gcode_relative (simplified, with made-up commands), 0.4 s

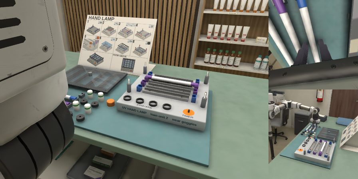R 624 344 31, -1 0 -100, 100 -1 -1, 29. Base. Camera 145 -184 394, 82 32 -48, 36 -93 1

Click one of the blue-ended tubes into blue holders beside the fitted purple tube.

G91 G1 X0.0 Y0.0 Z0.0 A0.0 B0.0 C0.0 S0.0
